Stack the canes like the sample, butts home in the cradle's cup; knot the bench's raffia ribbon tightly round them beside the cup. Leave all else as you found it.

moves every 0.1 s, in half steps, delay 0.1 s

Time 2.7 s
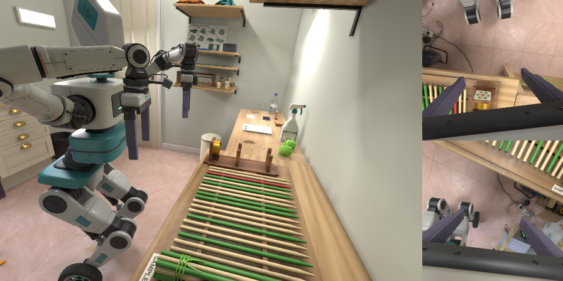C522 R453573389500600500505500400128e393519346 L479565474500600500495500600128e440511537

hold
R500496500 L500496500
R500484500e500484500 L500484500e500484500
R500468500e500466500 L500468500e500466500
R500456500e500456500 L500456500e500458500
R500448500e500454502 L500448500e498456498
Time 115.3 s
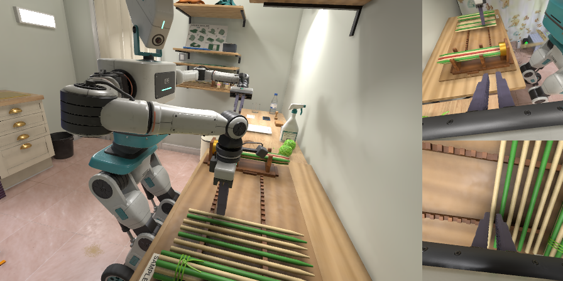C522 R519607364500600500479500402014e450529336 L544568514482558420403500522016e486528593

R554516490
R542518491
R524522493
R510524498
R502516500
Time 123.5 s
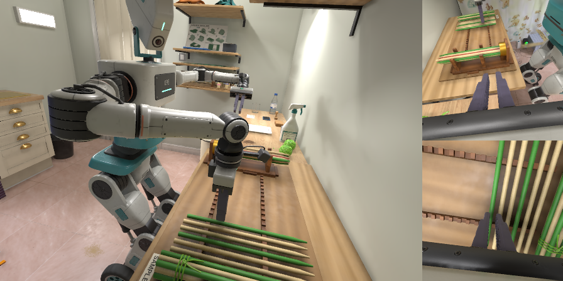C522 R517607355501600502479502402014e446531334 L544567514482558420403500522016e486529593

hold
R500500500498500500500
hold
hold
R526506497
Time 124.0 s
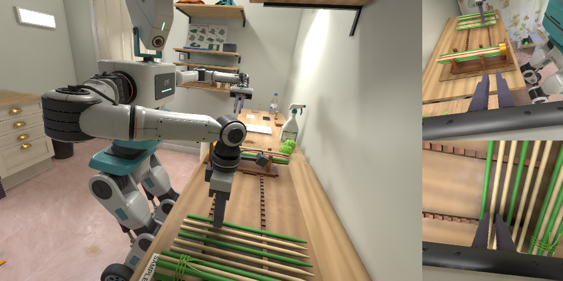C522 R516607352500600500479500402014e444532333 L544568514482558420403500522016e486529593

R550512492
R552516490
R542518493
R524522495
R510524498
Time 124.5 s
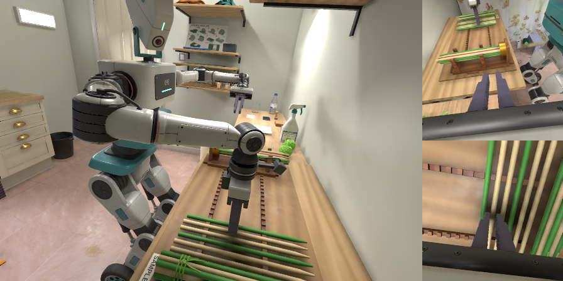C522 R527611350500600500479500402014e453533337 L544568514482558420403500522016e486529593

R502516500
hold
hold
R500500500500500500495
hold
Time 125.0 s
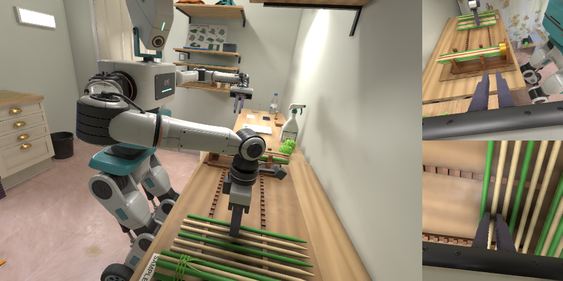C522 R528614350500600500479500402014e454534337 L544568514482558420403500522016e486529593

hold
hold
hold
hold
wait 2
R500496500
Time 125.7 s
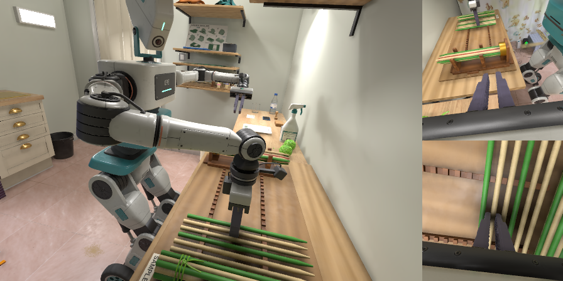C522 R528614350500600500479500402011e455534337 L544568514482558420403500522016e486529593

R502476504
R504454512
R515444536502500500500
R528446561504500500500e535476517
R532460581508500500500e539478521
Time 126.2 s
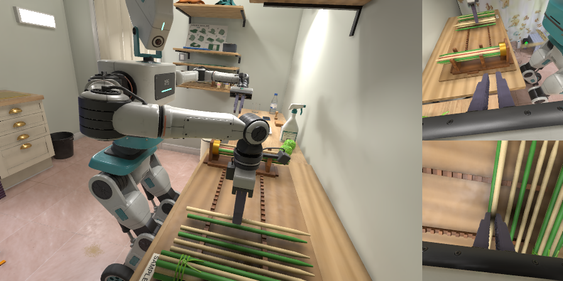C522 R530604356500600501479501402011e456532338 L544567514482558420403500522016e486529593

R533474593512500498500
R531480597514500498500
R531480597514500498500
R531482597514500496500
R531482597514500496500
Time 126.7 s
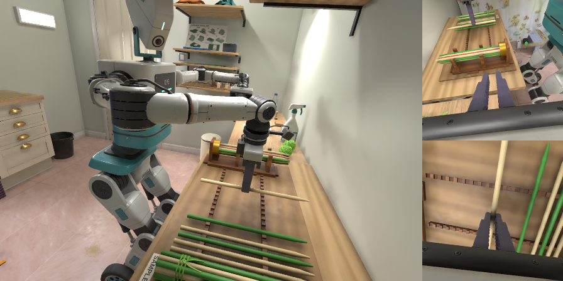C522 R539597382502599512479512403011e467529345 L544568514482558420403500522016e486529593

R531482595516500496500
R531482595516500496500
R531482597514500498500e539496537
R531484597514500498500e541496541
R531482597516500496500e537500539
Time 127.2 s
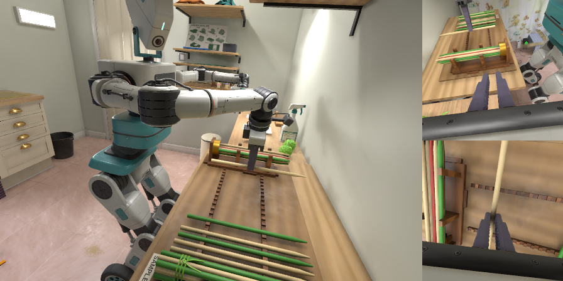C522 R547592409505597525479526406011e477529353 L544568514482558420403500522016e486529593

R529482595516500496500
R529484595516500496500
R529490597516500496500
R527494599518500493500
R523500597520500493500
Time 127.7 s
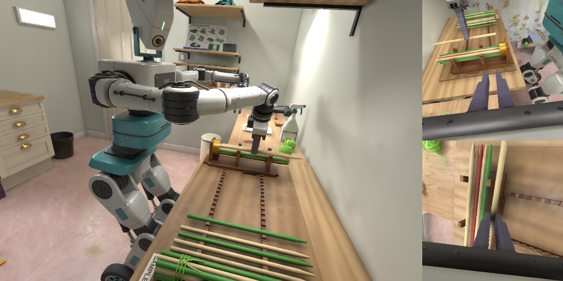C522 R555588436508592539481540410011e487530365 L544568514482558420403500522016e486529593

R518514579516500494500
R514526556510500496500
R507520528506500498500
R502508508
hold
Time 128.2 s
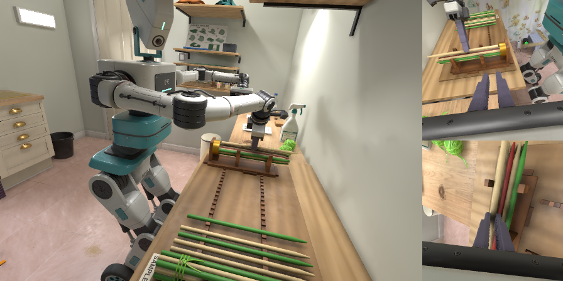C522 R559592452511587549482550415011e492536373 L544568514482558420403500522016e486529593

hold
R500512498
R498522500
R488516502
R476506505
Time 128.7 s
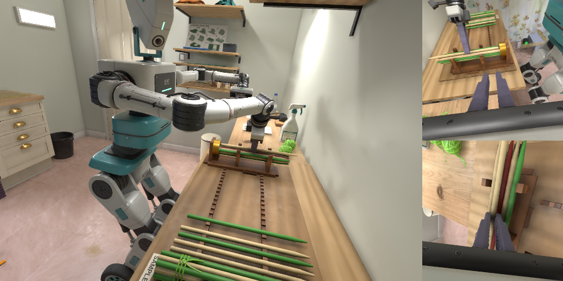C522 R558595452511587549483550415011e492537373 L544568514482558420403500522016e486529593

R472502505
R470502505
R472502505e492488484
R472502505e494488488
R482502503e498498496
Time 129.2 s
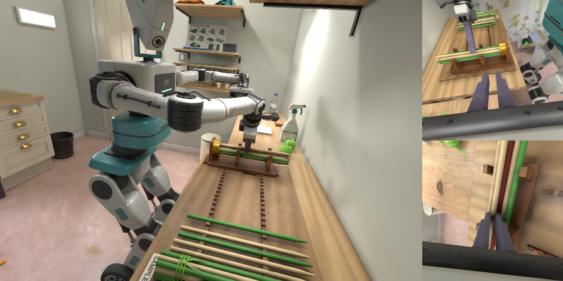C522 R551595454512586549483550415011e489536369 L544568514482558420403500522016e486529593

hold
hold
hold
R500500500500500500500
hold
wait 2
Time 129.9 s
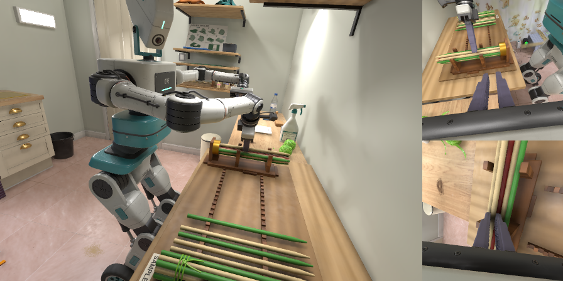C522 R550595454512586549483550415011e489536368 L544568514482558420403500522016e486528593

R500500500500500500506
hold
hold
hold
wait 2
R498502496
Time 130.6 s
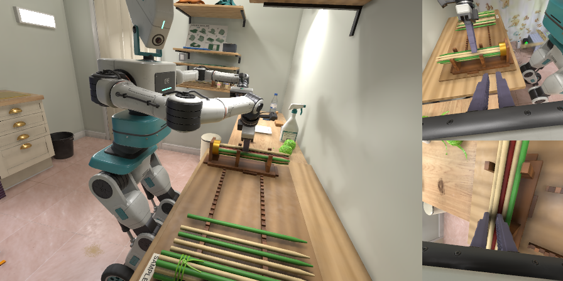C522 R550595455513586549483551416017e489536368 L544568514482558420403500522016e486528593

R496492490498500502500
R491478478496498502497
R491472454494500502500
R490480428490500504500
R487490410486500504500
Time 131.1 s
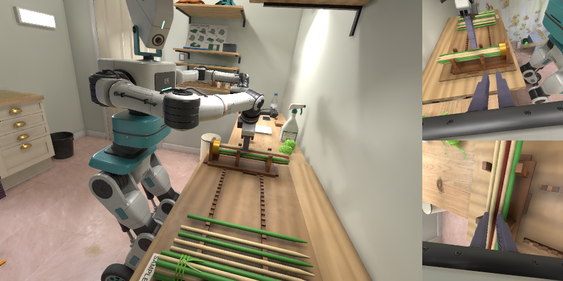C522 R549591449511587547482548414017e487533365 L544568514482558420403500522016e486528593

R485494402484500504500
R477504403486500504500
R469514405486500504500
R465520405486500504500e459490459
R465520405486500504500
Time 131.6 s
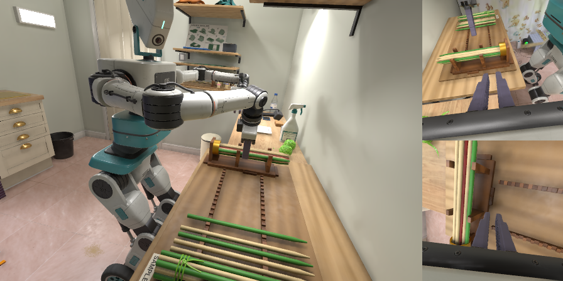C522 R543591423508593535480536409014e478531354 L544568514482557420403500522016e486528593

R463520405486500504500
R465522405486500504500
R465522407486500504500
R465522407486500502500
R463520405486500502500
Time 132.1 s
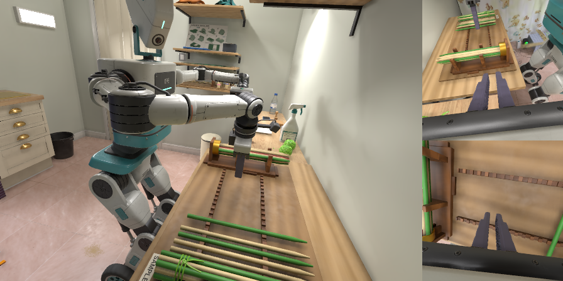C522 R534597396505597523479524405014e465530343 L544568514482557420403500522016e486528593

R463520405486500504500
R463520407486500504500e455494479
R465520405486500502500
R465520405488500502500
R465522405486500504500
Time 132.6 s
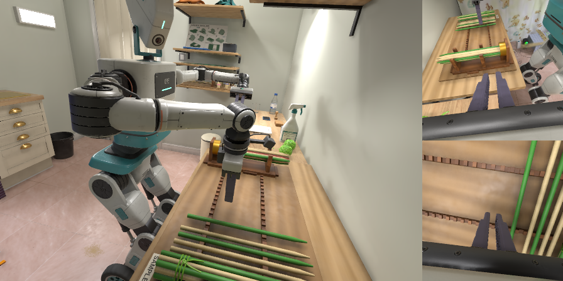C522 R524602370503599511479511403014e452530336 L544568514482557420403500522016e486528593

R465520407486500504500
R467518413488500502500
R478512443492500502500
R493504478
R500500498
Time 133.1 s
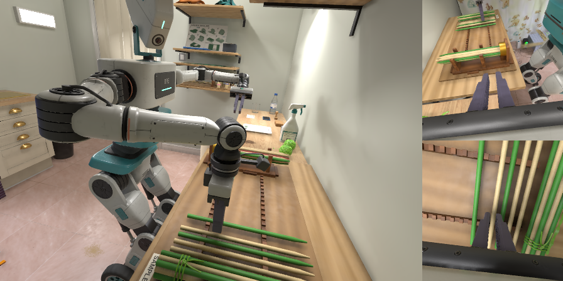C522 R515607347500600501479501402014e442532333 L544567514482558420403500522016e486528593

R500500502498500500500
hold
R502500500
R522504497
R544510493
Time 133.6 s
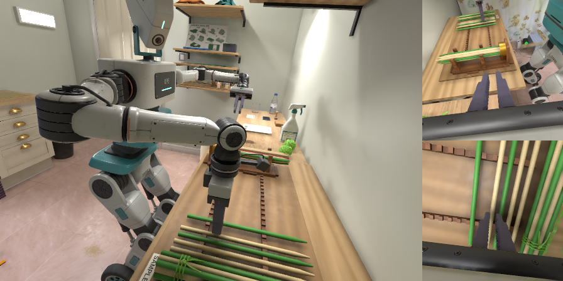C522 R515607346500600500479500402014e442532333 L544568514482558420403500522016e486528593

R550516490
R544518491
R528522495
R512526498
R502518500
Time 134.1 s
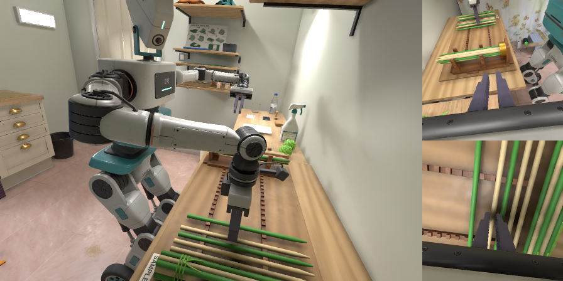C522 R526612345500600500479500402014e452534336 L544568514482558420403500522016e486528593

hold
hold
R500500500500502500496
hold
R500500500500500500500
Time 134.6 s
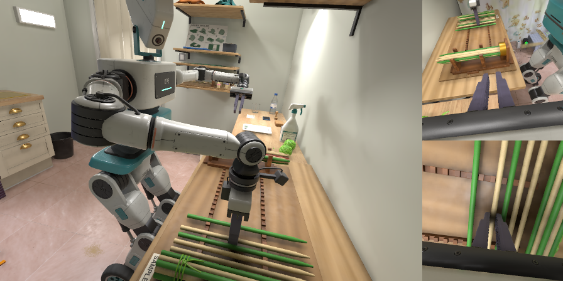C522 R526614344500600500478500402014e453534337 L544568514482558420403500522016e486528593

hold
R500498500500500500497
R502478502
R504454508e500478500 Le500500500
R515444534502500500500
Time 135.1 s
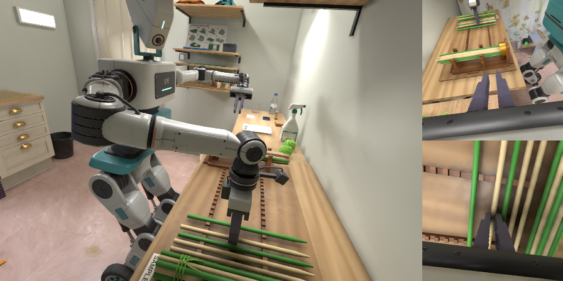C522 R527612345500600500478500402011e453534337 L544568514482558420403500522016e486528593

R526446561504500500500
R533458583506500498500
R533472595510500498500
R531480601514500498500
R531482599514500498500
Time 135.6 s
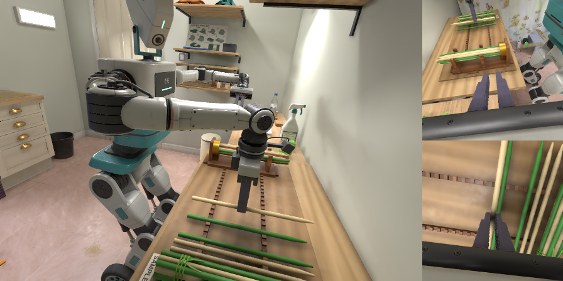C522 R533600362501600505478505403011e460529340 L544568514482558420403500522016e486528593

R531482599514498498500e539494525
R531484601514498496500e539490527
R533482601514500496500e539496529
R531482599514500498500e539504531
R531482599516500496500e537502531
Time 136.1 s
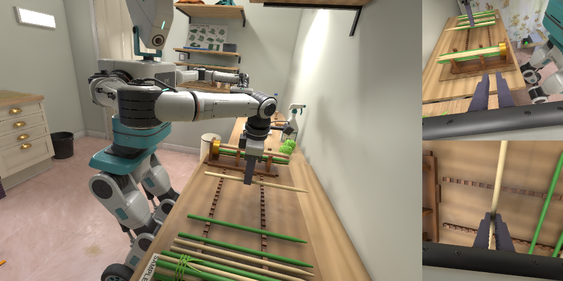C522 R542595390504598517479518404011e471528348 L544568514481558420403500522016e486528593

R531486599514500496500
R531484599514500496500
R531482601514500498500
R531484599516500498500
R529486601516500496500
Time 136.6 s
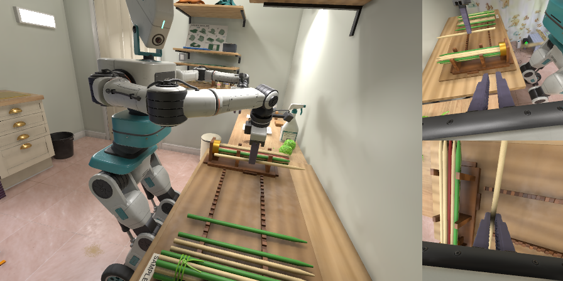C522 R550590418506595530480531407011e482529358 L544568514482558420403500522016e486528593

R527490601518500493500
R525494601520500491500
R520512581518500493500e517520528
R514528558514500496500e511524520
R507522530e504516508
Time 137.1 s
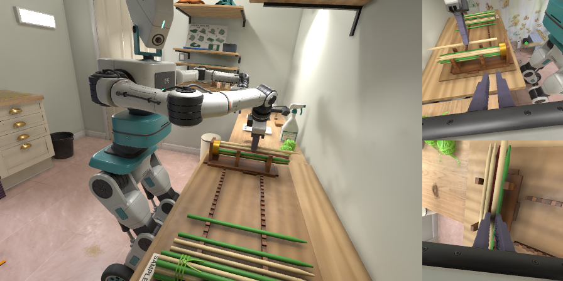C522 R557589445510589545482546413011e490533370 L544568514482558420403500522016e486528593

R502508510504500498500e500506502 Le500502498
hold
hold
hold
hold
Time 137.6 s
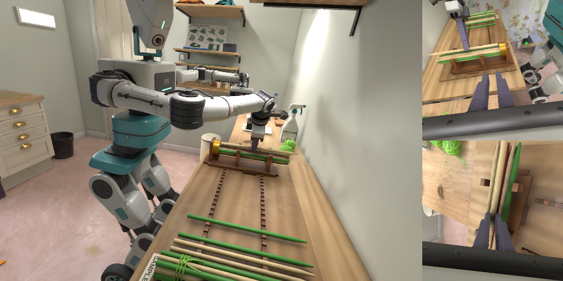C522 R558592449512587549482550415011e490535371 L544567514482558420403500523016e486528593

R500514500
R498524500
R488518502
R476506505
R470502505
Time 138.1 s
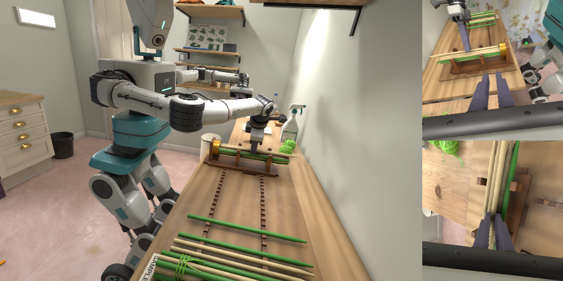C522 R557595450512587549483550415011e490537370 L544568514482558420403500522016e486528593

R472502505
R472502505
R472502505
R482502503
hold
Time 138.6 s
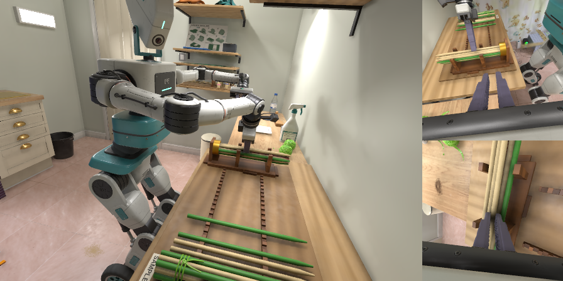C522 R550595451512587549483550415011e488537366 L544568514482558420403500522016e486528593

hold
R500500500500500500500
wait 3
R500500500500500500506
hold
hold
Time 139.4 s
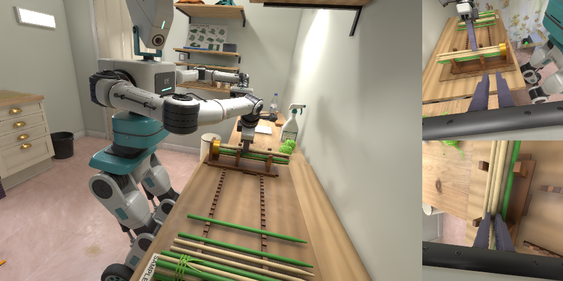C522 R550595451513586549482550415011e487537366 L544568514482558420403500522016e486528593

hold
hold
hold
R498498492
R494484484498498502500
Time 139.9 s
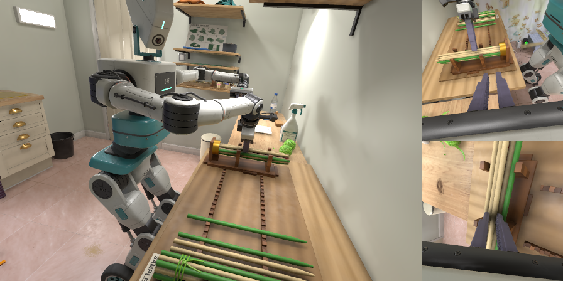C522 R550595452513586549483551416017e487537366 L544568514482558420403500522016e486528593

R489474468494498504497
R490476444490500504500
R492486422486500504500
R487494408484500504500
R479500405486500504500
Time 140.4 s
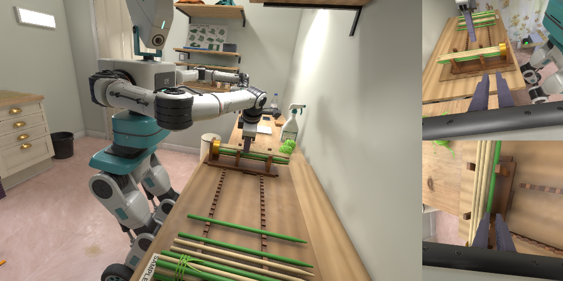C522 R547590437510590542481543412014e484533361 L544568514482558420403500522016e486528593

R471510405488500504500
R467516405488500504500
R467518407488500504500e455494459
R467518407488500502500e457494463
R467518407486500502500e455498465
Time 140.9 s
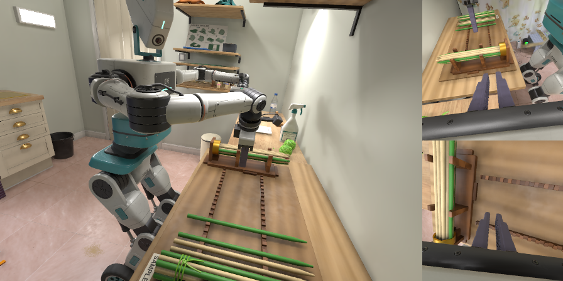C522 R539593410507595531480532407014e473531349 L544567514482557420403500522016e486528593

R467518407488500502500e453498467
R467518407488500504500
R467518407488500504500
R467518409488500502500
R465518407488500502500
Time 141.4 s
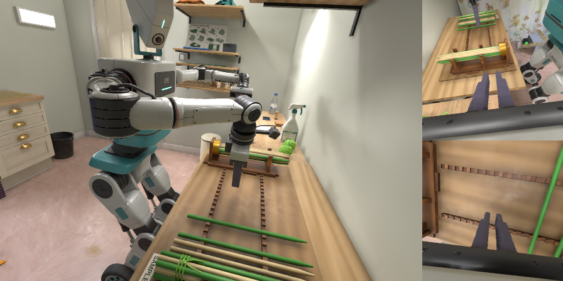C522 R531597387505598522479522405014e460531340 L544568514482558420403500522016e486527593

R467518407488500504500
R467518407488500504500
R467518409488500502500
R467518407488500502500
R467518407488500502500
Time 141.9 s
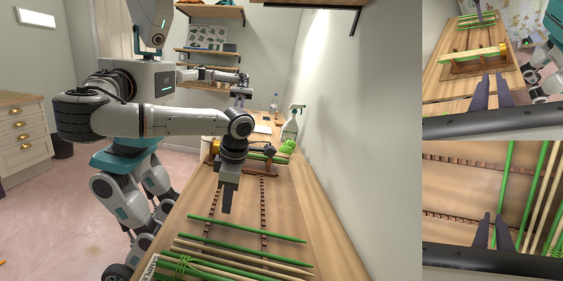C522 R521603358502599510479510403014e447532335 L544568514482558420403500522016e486527593

R467518407488500502500
R467516409488500502500
R472514425490500502500
R487508460494500502500
hold
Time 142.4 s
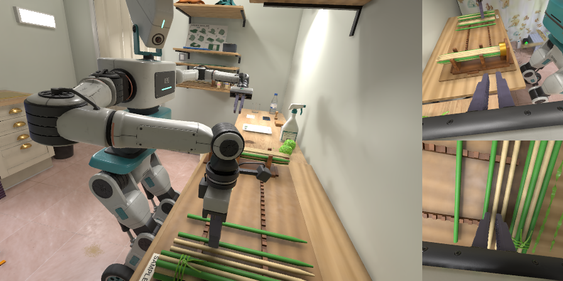C522 R513607335500600501479501402014e438533332 L544568514482558420403500522016e486527593

hold
hold
hold
R524504495e526494503
R548510491
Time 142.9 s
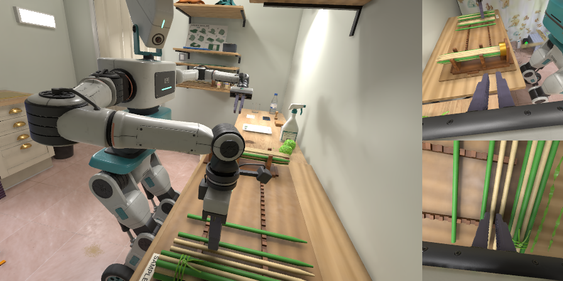C522 R513607335500600500479500402014e438533332 L544568514482558420403500522016e486527593

R552516490500502500500
R540520493
R522522495
R508524500
R502518500
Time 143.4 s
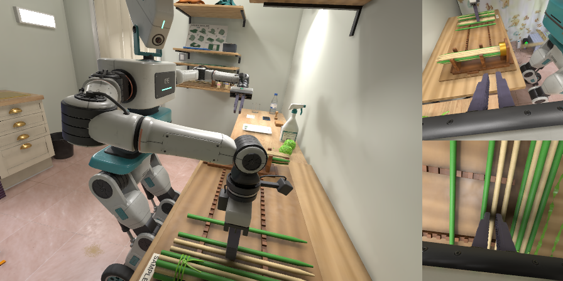C522 R524612333500600500478500402014e449534335 L544568514482558420403500522016e486527593

hold
hold
R500498500500500500496
hold
hold
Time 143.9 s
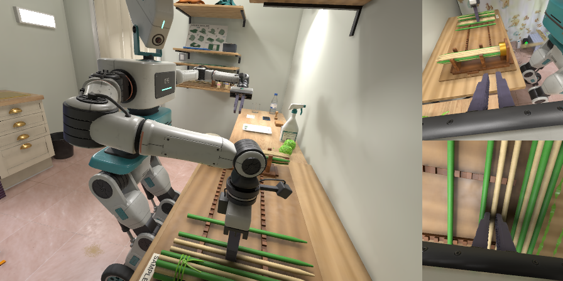C522 R524614333500600500478500402014e450535336 L544568514482558420403500522016e486527593

R500500500
hold
R498500500500500500497
hold
R500500500
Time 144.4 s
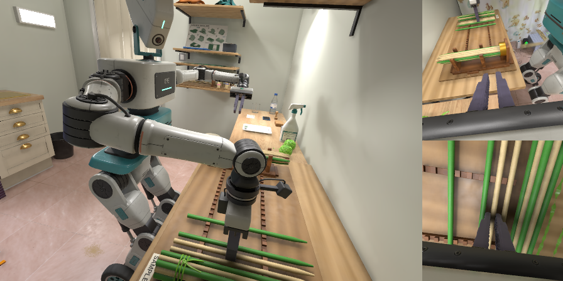C522 R524614333500600500479500402011e450535335 L544568514482558420403500522016e486527593

R502496500
R502476504
R506452512
R517444536
R528448563502500500500
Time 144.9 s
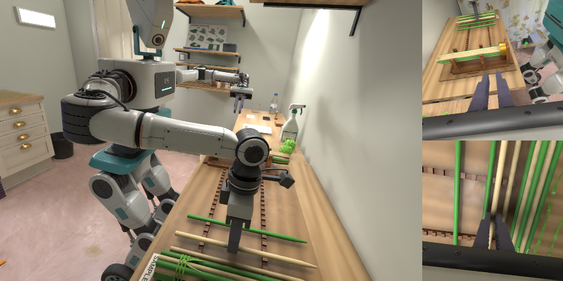C522 R525607335500600500478500402011e450533335 L544567514482558420403500522016e486527593

R533462583506500498500
R531476593510500498500
R529482597512500498500e530492515
R529484599512500498500e533488517
R529486599512500498500
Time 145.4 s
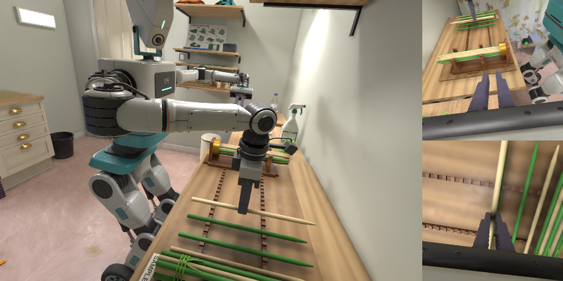C522 R533598359502600507478507403011e457530339 L544568514482558420403500522016e486527593

R529486597514500498500
R529486597514500498500
R529484599512500496500
R529484599512500496500
R529486597512500498500
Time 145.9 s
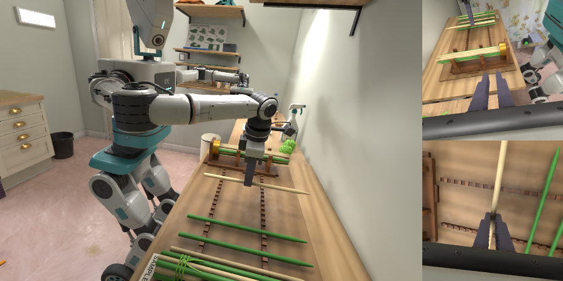C522 R541594387504598518479519404011e468530345 L544568514482558420403500522016e486528593

R529486597512500498500
R531486599512498498500
R531486597512500498500e541496541
R529486597514500496500e537496539
R529484597514500496500
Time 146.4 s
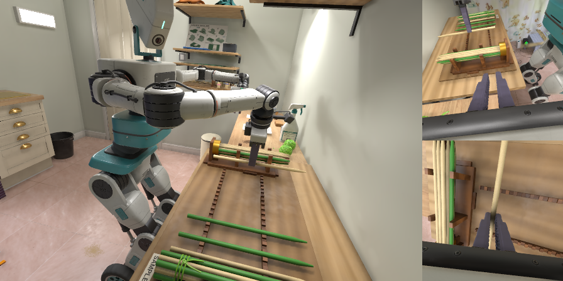C522 R549590415506595529479530407011e480530356 L544568514482558420403500522016e486528593

R527488597514500496500
R527490599518500493500
R525496595520500489500
R518512575518502491500
R512526552514502494500
